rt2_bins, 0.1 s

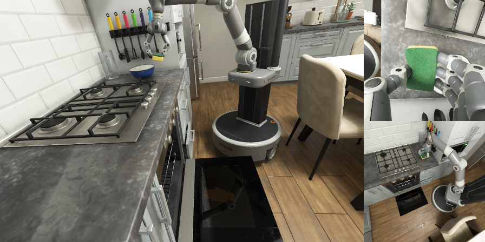R 656 -228 1008, 21 -6 -98, 77 -60 20, 46, tips 0 -37 176, 30 32 179, 0 32 178, -30 32 178. Camera 1226 720 1159, -50 -70 -51, -76 64 -12

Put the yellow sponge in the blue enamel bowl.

0 134 111 127 126 126 131 204 128 128 128 128 128 128 128 128 128 128 128 128
